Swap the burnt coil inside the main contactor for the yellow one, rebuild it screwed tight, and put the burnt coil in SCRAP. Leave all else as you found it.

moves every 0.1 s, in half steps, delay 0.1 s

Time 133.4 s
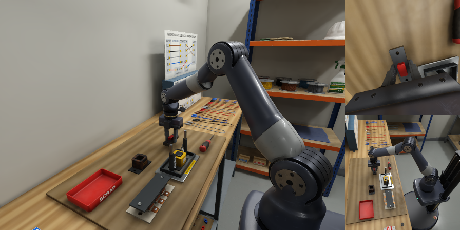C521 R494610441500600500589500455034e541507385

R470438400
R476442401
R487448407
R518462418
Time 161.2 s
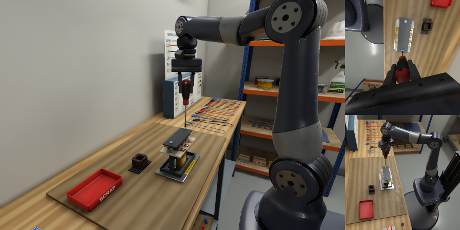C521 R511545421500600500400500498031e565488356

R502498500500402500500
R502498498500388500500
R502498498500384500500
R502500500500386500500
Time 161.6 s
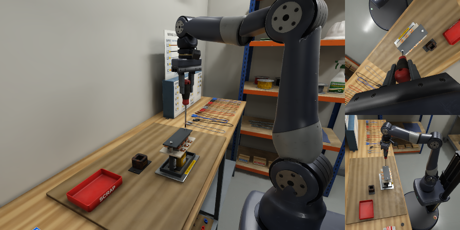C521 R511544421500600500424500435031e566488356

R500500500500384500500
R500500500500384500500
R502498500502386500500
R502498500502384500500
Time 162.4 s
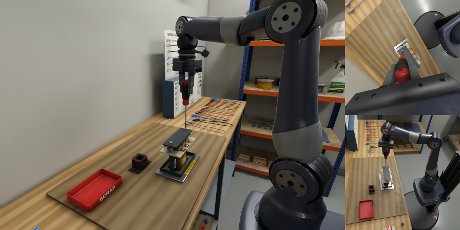C521 R511545421500600500578500437031e565488356

R500498500500394500500
R502500500500434500500
R502500498500476500500
hold
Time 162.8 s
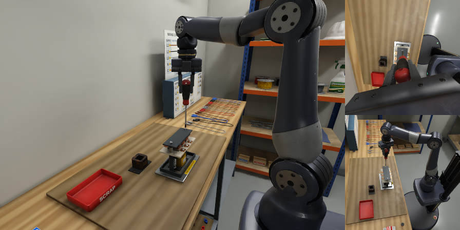C521 R511545421500600500600500494031e565488356

hold
R500508500
R502516500500508500500
R502512500500548500500
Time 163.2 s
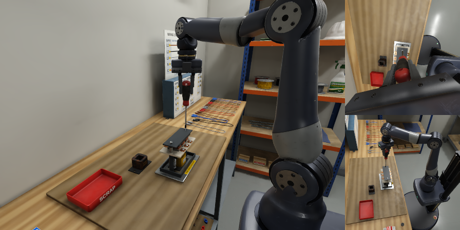C521 R511546421500600500600500492032e565488356

R502508500500592500500
R500508500498612500500
R500508500498614500500
R500508500500616500500
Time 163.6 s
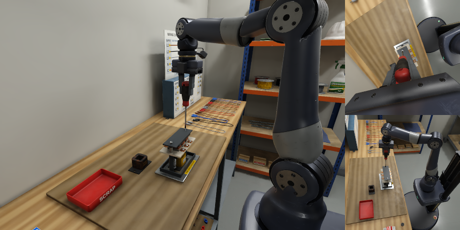C521 R511546421499600500574500433031e566488356

R500508500500618500500
R500508500498616500500
R500508500498618500500
R502508500500616500500
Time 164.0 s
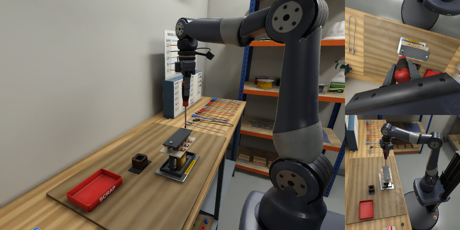C521 R511546421500600500485500401031e565488356

R502506500500616500500
R500506500500616500500
R500506500500616500500
R500506500500618500500
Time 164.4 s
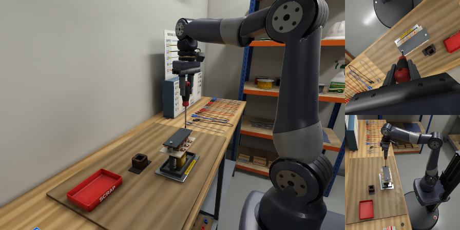C521 R511546421500600501414500448031e566488356

R500506500500614500500
R500506500500618500500
R502506500500616500500
R502506500500614500500
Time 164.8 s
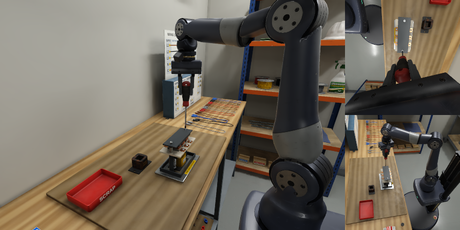C521 R511546421500600501405500531031e565488356

R502506500500618500500
R500506500498618500500
R500506502498614500500
R502506500500614500500
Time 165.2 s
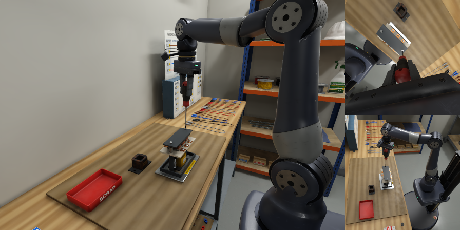C521 R511546421500600500463500593031e565488356

R502504500500608500500
R502496500500570500500
R500488500500518498500
R500488500500456500500
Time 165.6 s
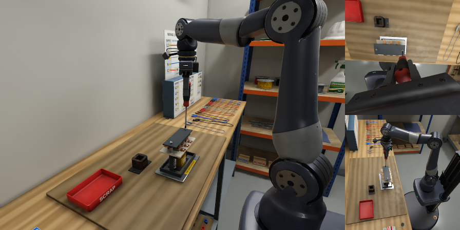C521 R511546421500600500514500599031e565488356

R500494500500408500500
R502498500500390500500
R502498498500386500500
R502500498500386500500
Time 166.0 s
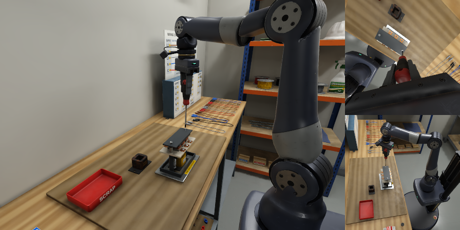C521 R511545421500600500440500580031e565488356

R500500500500386500500
R500498500500384500500
R502498500500384500500
R502498498500384500500
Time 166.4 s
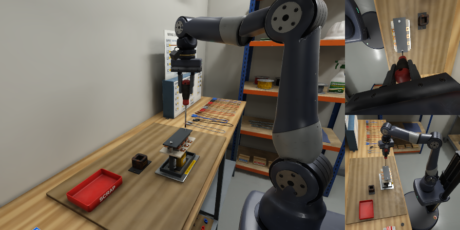C521 R511545421500600500401500517031e565488356

R502500498500384500500
R500500500500384500500
R500498500500384500500
R502498500500386500500
